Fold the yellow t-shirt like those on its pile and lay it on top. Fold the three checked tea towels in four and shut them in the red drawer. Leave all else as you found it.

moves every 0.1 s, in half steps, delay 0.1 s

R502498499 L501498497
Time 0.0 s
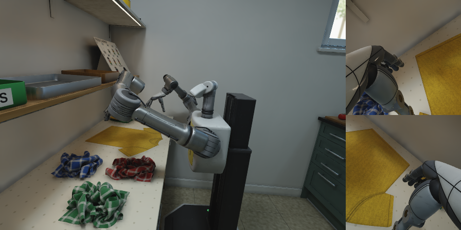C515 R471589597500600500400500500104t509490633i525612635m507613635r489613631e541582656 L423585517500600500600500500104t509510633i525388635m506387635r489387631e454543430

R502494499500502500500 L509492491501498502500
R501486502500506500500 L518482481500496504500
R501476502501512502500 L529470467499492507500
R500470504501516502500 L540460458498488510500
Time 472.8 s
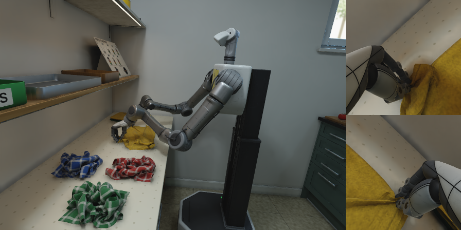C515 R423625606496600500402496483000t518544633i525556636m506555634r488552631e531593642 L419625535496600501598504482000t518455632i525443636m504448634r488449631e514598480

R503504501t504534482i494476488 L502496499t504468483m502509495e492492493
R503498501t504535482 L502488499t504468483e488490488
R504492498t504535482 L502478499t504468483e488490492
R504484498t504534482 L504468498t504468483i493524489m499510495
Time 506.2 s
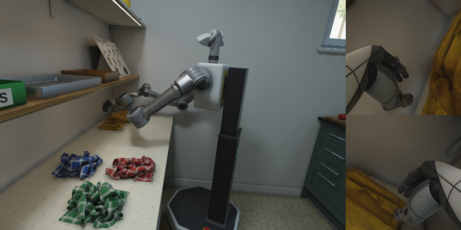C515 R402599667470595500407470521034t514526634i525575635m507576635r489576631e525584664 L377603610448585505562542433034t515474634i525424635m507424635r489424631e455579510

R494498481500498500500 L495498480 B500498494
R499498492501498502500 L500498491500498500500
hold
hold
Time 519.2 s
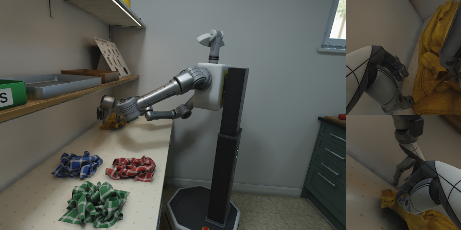C515 R405613590445584498416445497000t519551632i524561636m506562636r489554631e528597636 L374614592483597515552522417041t514478634i526421636m507421635r489421631e446562491

R508518499499504512500t503529483 L503522503485496487500
R508514499500504509500t503529484 L503518503488498488500
R506510499501504506500t503529484e504502494 L503512501491500491500
R504506498500502504500t503529483e497496503 L503506501496500495500
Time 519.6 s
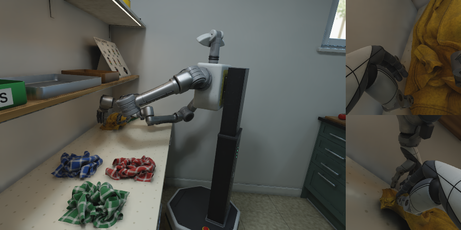C515 R406616589439580500420439500000t519551632i524561636m506562636r489553631e533601631 L374619592492600505555509417039t514477634i525422635m507421635r489421631e443559497

R502502499t503529483
Rt503529483
Rt503529484
Rt503529484
Rt503529483
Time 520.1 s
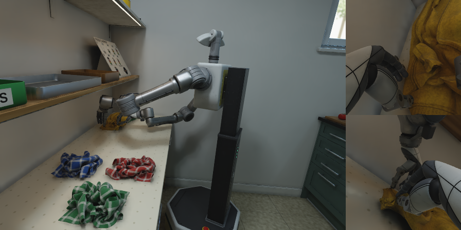C515 R405617589438579500421438501000t519551632i524561636m506562637r489553631e533601631 L374620592494600504555507417039t514477634i525422635m507421635r489421631e443558498

Rt503529483 L503500501
Rt503529483 L503510501
Rt503529483 L501522502
Rt503529484 L501524502
Rt503529484 L501520502
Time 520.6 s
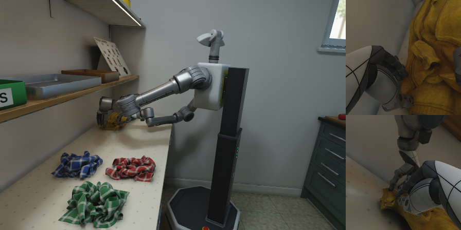C515 R405617589438579500421438501000t519551632i524561636m506562637r489553631e533601631 L374623592494600504555507417039t514477634i525422635m507421635r489421631e443560499

Rt503529483 L503514501
Rt503529483 L504508500
Rt503529483
Rt503529483 L503506501
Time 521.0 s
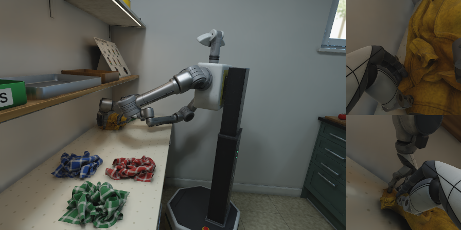C515 R406617589438579500421438501000t519551632i524561636m506562637r489553631e533600631 L374625592494600504555507417039t514477634i525422635m507421635r489421631e444561500

Rt503529483 L503504501
Rt503529484
Rt503529484
Rt503529483
Rt503529483
Rt503529483
Rt503529483 Lt500498500m500501500r500502500
Rt503529483 Lt501495500i500504500m500505500r500505500
Rt503529483 L504502500t501492500i500507500m500508500r500508500
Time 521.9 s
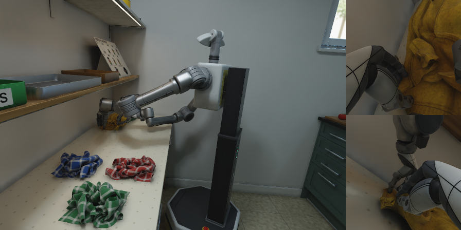C515 R406617589438579500421438501000t519551632i524561636m506562637r489553631e533600631 L374625592494600504555507417039t514477634i525422635m507422635r489422631e444561501

Rt503529484 Lt502488500i500510500m500510500r500510500
Rt503529484 L503504501t502487500i500511500m500511500r500511500
Rt503529483 Lt500500499i500510500m500505500r500505500
Rt503529483 Li500504500m500505500r500505500
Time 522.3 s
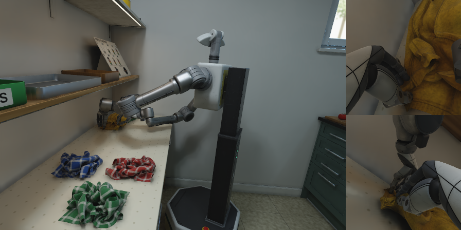C515 R406617589438579500421438501000t519551632i524561636m506562637r489553631e533600631 L374625592494600504555507417020t515470635i525433635m507434636r489434631e444561500

Rt503529483 L503502501t500497499i500499500m500501500r500503500
Rt503529483 L504502500t502481496i499506497m500504498r500504500
Rt503529483 Lt504467489i498514494m499507496r500503500
Rt503529483 L503502501t505462483i497519492m499510495
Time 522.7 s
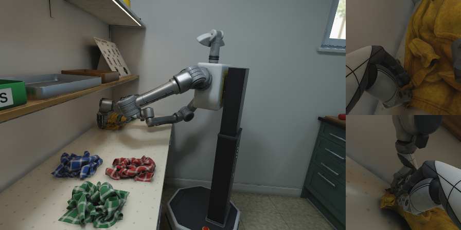C515 R405617589438579500421438501000t519551632i524561636m506562637r489553631e533601631 L374625592494600504555507417007t517461632i524438634m507437634r489439631e444561500

Rt503529483 L503502501t502474487
Rt503529483 Lt502475487m500506498r500501500
Rt503529483 Lt502476488r500502500
Rt503529483 L502502499t502478490i498515495
Rt503529483 Lt501481492i499514496m500504499r500502500
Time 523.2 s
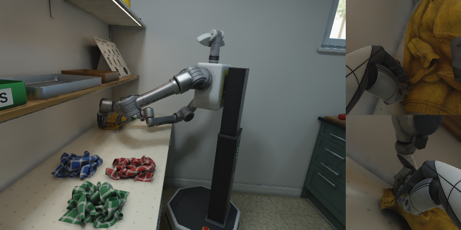C515 R406617589438579500421438501000t519551632i524561636m506562637r489553631e533601631 L374625592494600504555507417000t518454631i524440633m506442633r489441631e444561500

Rt503529483 L502504499t501483493i499512496r500502500
Rt503529483 Lt501486495i499510497m500503500r500502500
Rt503529483 Lt500490497i499508498r500502500
Rt503529483 L504504500t500494498i499506498m500501500
Rt503529483 Lt500496499i500504499m500501500r500502500
Rt503529483 Lt500498500i500503499
Rt503529483 Lt499500501i500502500m500500501
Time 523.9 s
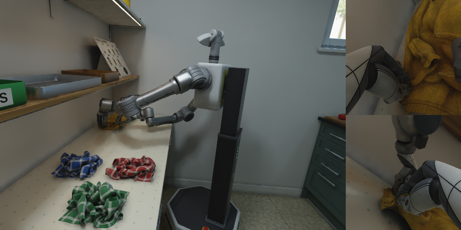C515 R405617589438579500421438501000t519551632i524561636m506562637r489553631e533600631 L374625592493600505555508417000t518456633i525442635m506443634r489445631e444561500

Rt503529483 Lt499501501i500501500
Rt503529483 Lr500501500
Rt503529483
Rt503529483 Lt500492497i499505498m500502499r500501500
Rt503529483 Lt502479491i498512495m500506497
Rt503529483 Lt504467483i497519491m500510495
Rt503529483 Lt504466482i496520490m499510495
Rt503529483 Lt504467482
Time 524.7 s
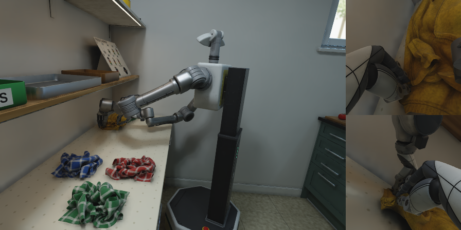C515 R406617589438579500421438501000t519551632i524561636m506562637r489553631e533600631 L374625592493600505555508417000t518456633i521442635m507444634r489447631e444561500

Rt503529483 Lt504466482i500521490
Rt503529483 Lt504467482r500501500
Rt503529483 Lt504467482
Rt503529483 Lt504467482i496521490m500509495
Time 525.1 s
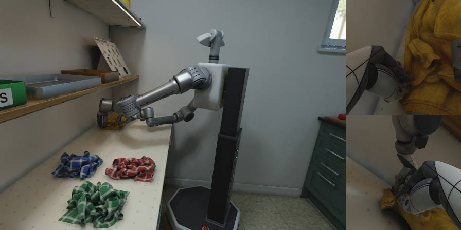C515 R406617589438579500421438501000t519551632i524561636m506562637r489553631e533600631 L374625592493600505555508417000t518454633i524442635m505445634r489447631e444561500

Rt503529483 Lt504467482
Rt503529483 Lt504467482
Rt503529483 Lt504467482
R503496501t503529483 L504498500501500502500t504467482
Rt503529483 L504490500502500505500t504467482
R501494502t503529483 L503478501506502508500t504467482
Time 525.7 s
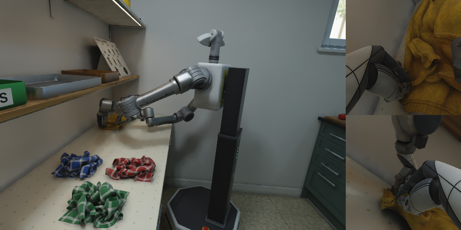C515 R406617589438579500421438501000t519551632i524561636m506562637r489553631e533600631 L374625592493600505555508417000t518454633i525442635m505445634r489448631e444561500

R501492502t503529483 L503468501509502509500t504468482
R503488501t503529483 L505462502512504512500t504468482m501509496
R501484502t503529483 L503460503516504517500t504468482
R500480504t503529483 L502462505519506518500t504468483r500501500
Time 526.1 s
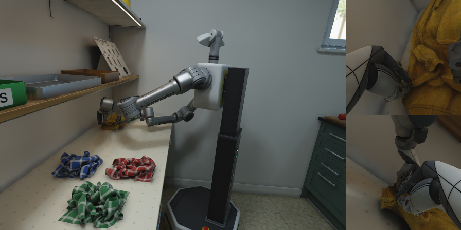C515 R405616589438579500421438501000t519551632i524561636m506562637r489553631e533600631 L374619593486598511553517417000t518454633i526442635m506445634r489448631e445562495

R498476505t503529483 L501466508521508517500t504467482i495522490m499510495
R497474508t503529483 L501470511521506517500t504467482
R497472508t503529483 L500472513518506516500t504467482
R499474507t503529483 L499480512515506513500t504467482
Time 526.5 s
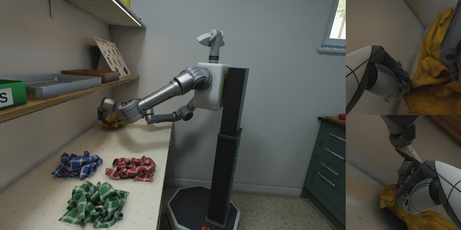C515 R404611590438579500421438501000t519551632i524561636m506562637r489553631e531599633 L373612595474593526546536418000t518454633i525442635m507445634r489449631e449566490

R498480505t503529483 L500484509510504508500t504467482
R499488503t503529483 L502492505507502506500t504467482
Rt503529483 Lt504467482
Rt503529483 L503498501t504467482
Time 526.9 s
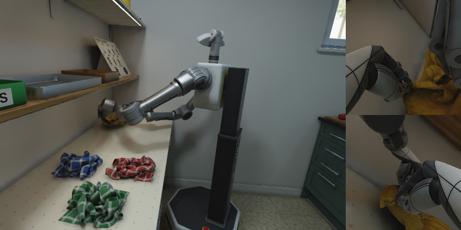C515 R403608591438579500421438501000t519551632i524561636m506562637r489553631e530598634 L372608597469589534540545420000t518454633i525442636m507445634r489449631e450568490

Rt503529483 Lt504467482
Rt503529483 Lt504467482
Rt503529483 Lt504467482
R503496501t503529483 L503494501t504467482
R503488501501500502500t503529483 L504488500503502503500t504467482
R503478503501500506500t503529483 L505480502508504507500t504467482
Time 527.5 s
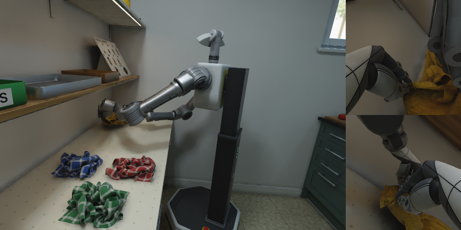C515 R403608591438579500421438501000t519551632i524561636m506562637r489553631e530598634 L372608597469588535540546421000t518454633i525442636m507445634r489449631e451568490

R502472505501500508500t503529483 L504472505512506512500t504467482
R501468508500502509500t503529483 L504464509515508513500t504467482
R501462513501502511500t503529484e496496511 L504462514517510514500t504467482
R501462517501502511500t503529484 L504462518518510516500t504467482
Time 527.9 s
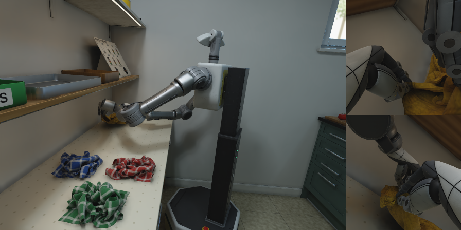C515 R403602592435576501424435501000t519551632i524561636m506562637r489553631e530598635 L372603598464583543533555423000t518454633i525442636m507445634r489449631e452569488

R502464523501502511500t503529483 L504464523518510516500t504467482
R504464524499502512500t503529483 L505464526520510515500t504466482
R505466526500500513500t503529483 L503466527521510517500t504466482i496522489
R503468527501500513500t503529483 L504470529518510516500t504466482
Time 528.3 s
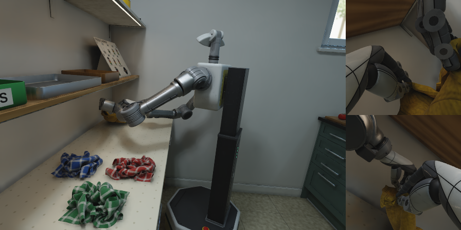C515 R403594596429570502430429502000t519551632i524561636m506562637r489553631e531598637 L372594603459571557520568430000t518454633i525442636m507445634r489449631e451569489

R503468530501502511500t503529483 L504470533516510517500t504466482i496523489m499511495
R504470533501504511500t503529483 L504470538516510515500t504466481
R506468541501504511500t503529483e503494531 L506470543513510514500t504466481
R510468550501506511500t503529483e500484553 L509468553509510511500t504466481
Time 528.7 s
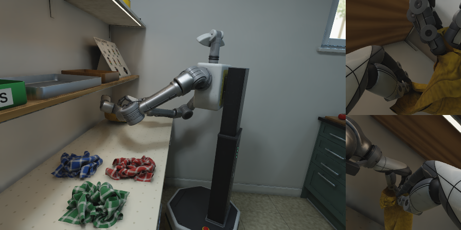C515 R403588603423564503436423502000t519551632i524561636m506562637r489553631e532598640 L372588611456558569507578438000t518454633i524442636m506445634r489449631e449568493

R511470559499506512500t503529483e505486550 L510470561509510511500t504466481i496524488
R511472563499506512500t503529483e510490546 L512472565509510511500t504466481
R512480565501506511500t503529483e516496539 L514480564508510512500t504466481
R514488564500508509500t503529483 L513488562504508509500t504466481
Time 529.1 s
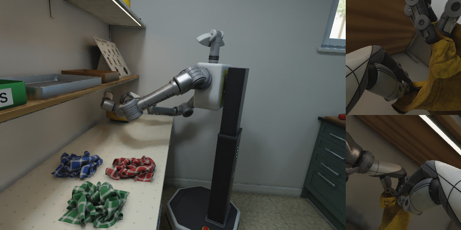C515 R404581615419558506442418505000t519551632i524561636m506562637r489553631e534596651 L373581624457549576495583444000t518454633i525442636m506445635r489449631e446566503

R515498561496512502500t503529483 L515498561499504503500t504466481
R515508557496514495500t503529483 L519506562494500496500t504466481i495523489
R517520556495516494500t503529483 L520516559492498493500t504466481
R518524558495518494500t503529483m499484492e516506506 L519524557492498493500t504466481
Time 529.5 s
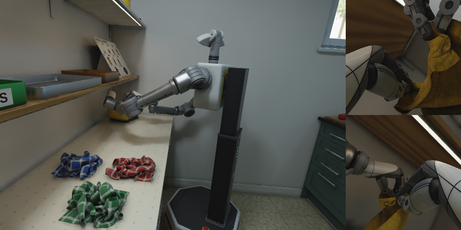C515 R407581628419557512444418511000t519551632i524561636m506562637r489553631e538597655 L376581637459548577491582444000t518454633i525442636m506445635r489449631e445565515

R519528555495520494500t503529483e515504504 L519530557490498493500t504465481
R518530553494518492500t503529483 L519530557490498493500t504465481
R517530552492518488500t503529483m501486493 L520528553490496492500t504465481
R514530551489518485500t503529483 L518528549487496491500t504465481
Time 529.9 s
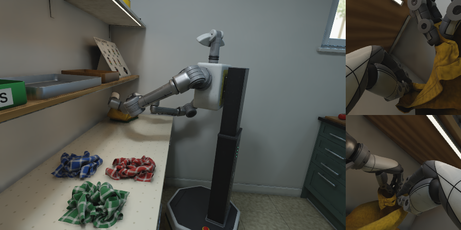C515 R410588641424562519442422522000t519551632i524561636m505559636r489553631e543598657 L379588650461555574496579439000t518454633i525442636m506445635r489449631e446566526

R514530546486516484500t503529483 L518530549484496490500t504465481
R514530544488516483500t503529483 L517530547484496490500t504465481
R512530541489514485500t503529484 L515530542487496491500t504465481
R510526531491512489500t503529484e495496504 L512524532490496493500t504465481
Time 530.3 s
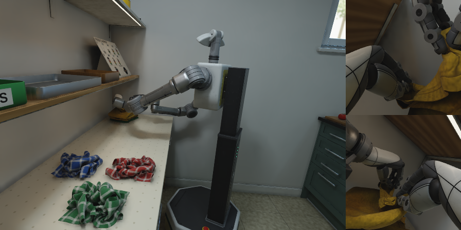C515 R413595652434572522437431536000t519551632i524561636m506560636r489553631e544599656 L383596660464565566504572431000t518454633i525442636m506445635r489449631e449566538

R508518523494510492500t503529484 L510518522491498495500t504465480i495524488m499512494
R505510515497506493500t503529484i497475489 L508510512494498496500t504465480
R502504505498504496500t503529483 L505502506t504465480
Rt503529483 L504500500t504466481
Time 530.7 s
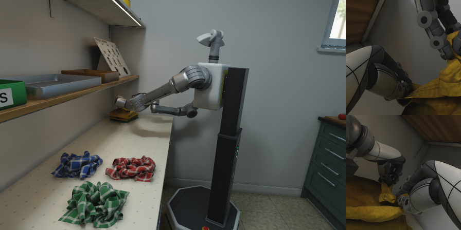C515 R415600657441578522435438544000t519551632i524562636m506560636r489553631e544599657 L384601666466571562508568427000t518454633i525442636m504446634r489449631e450565545

Rt503529483i497475488 Lt504466481
Rt503529483 Lt504466481
Rt503529483m499485493 Lt504466481
Rt503529483 Lt504466481
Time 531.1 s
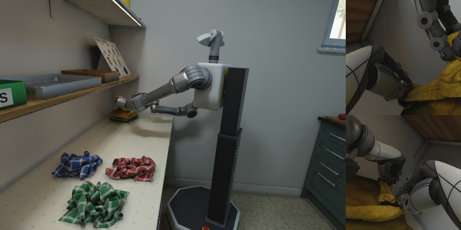C515 R415600658441578522435438545000t519551632i524562636m506560636r489553631e544599657 L384601666466571561509568427000t518454633i525442636m504447634r489449631e450565545

R501498497t503529483 L505498496t504466481
Rt503529483 Lt504466481
Rt503529483m502487493r500499500 L505498496t504466481
Rt503529483 Lt504466481
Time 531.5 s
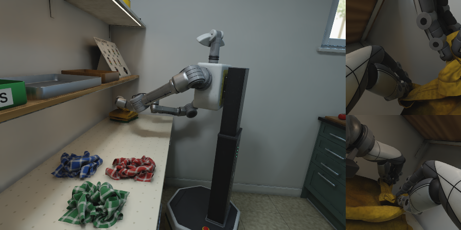C515 R415601657441578522435438545000t519551632i524562636m504558636r489553631e544599657 L384601666466571561509568427000t518454633i525442636m504447634r489449631e450565545

Rt503529483 Lt504466481
Rt503529483 Lt504466481
Rt503529483 Lt504466481
Rt503529483 Lt504466481
Rt503529483 Lt504466481
Rt503529483 Lt504466481
Rt503529483 Lt504466481
Rt503529483 Lt504466481
Rt503529483 Lt504466481
Rt503529483 Lt504466481
Rt503529483 Lt504466481
Rt503529483 Lt504466481
Rt503529483 Lt504466481
Rt503529483 Lt504466481
Rt503529483 Lt504466481
Rt503529483 Lt504466481
Rt503529483 Lt504466481
Rt503529483 Lt504466481
Rt503529483 Lt504466481
Rt503529483 Lt504466481
Rt503529483 Lt504466481
Rt503529483 Lt504466481
Rt503529483 Lt504466481
Rt503529483 Lt504466481
Rt503529483 Lt504466481
Rt503529483 Lt504466481
Rt503529483 Lt504466481
Rt503529483 Lt504466481
Rt503529483 Lt504466481
Rt503529483 Lt504466481
Rt503529483 Lt504466481
Rt503529483 Lt504466481
Rt503529483 Lt504466481
Rt503529483 Lt504466481
Rt503529483 Lt504466481
Rt503529483 Lt504466481
Rt503529483 Lt504466481
Rt503529483 Lt504466481
Rt503529483 Lt504466481
Rt503529483 Lt504466481
Rt503529483 Lt504466481
Rt503529483 Lt504466481
Rt503529483 Lt504466481
Rt503529483 Lt504466481
Rt503529483 Lt504466481
R503500501499500498500t503529483 L504498500497500499500t504466481
R503502503498500495500t503529483 L506502504495500498500t504466481
R503506507494502492500t503529483 L505504506493498499500t504466481
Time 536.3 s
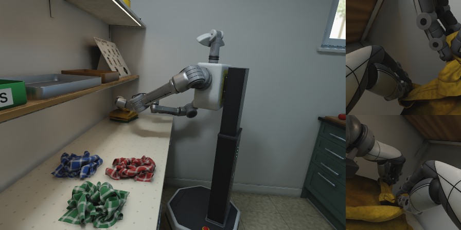C515 R415601658442578522435439545000t519551632i524562636m506559636r489552631e544599657 L384601666466572561509567426000t518454633i525442636m504447634r489449631e450565545

R505508511493504490500t503529483 L507506510492498497500t504466481
R508510512493504490500t503529483 L506508513489498496500t504466481
R508510512492502488500t503529483 L507510515487498495500t504466481
R506510513492502486500t503529483 L508510514487498495500t504466481
